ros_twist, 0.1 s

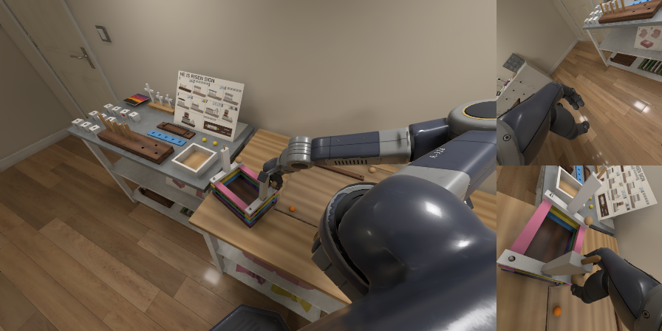R 386 -359 121, -15 -11 -98, 99 -6 -15, 21, tips 14 30 124, 24 65 126, 6 67 126, -10 40 58, -21 39 53. L 386 410 251, 0 0 -100, -99 -17 0, 32, tips 15 -23 124, 23 -70 125, 7 -70 125, -10 -40 66, -22 -39 59. Base. Head -34 46. Camera 99 -46 651, 57 -39 -72, -56 -83 0

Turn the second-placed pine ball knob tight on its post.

right_twist: {linear: {x: 0.005, y: -0.004, z: 0.000}, angular: {x: 0.02, y: 0.01, z: -1.92}}
right_gripper: {position: 0.007}
right_thumb: {thumb_x: 0.000, thumb_y: 0.000, thumb_z: 0.000}
right_index: {index_x: 0.000, index_y: 0.000, index_z: 0.000}
right_middle: {middle_x: 0.000, middle_y: 0.000, middle_z: 0.000}
right_ring: {ring_x: 0.000, ring_y: 0.000, ring_z: 0.000}
right_little: {little_x: 0.000, little_y: 0.000, little_z: 0.000}
left_twist: {linear: {x: 0.000, y: 0.000, z: 0.000}, angular: {x: 0.00, y: 0.00, z: 0.00}}
left_gripper: {position: 0.032}
left_thumb: {thumb_x: 0.000, thumb_y: 0.000, thumb_z: 0.000}
left_index: {index_x: 0.000, index_y: 0.000, index_z: 0.000}
left_middle: {middle_x: 0.000, middle_y: 0.000, middle_z: 0.000}
left_ring: {ring_x: 0.000, ring_y: 0.000, ring_z: 0.000}
left_little: {little_x: 0.000, little_y: 0.000, little_z: 0.000}
cmd_vel: {linear: {x: 0.000, y: 0.000}, angular: {z: 0.00}}
head: {pan: 0.00, tilt: 0.00}
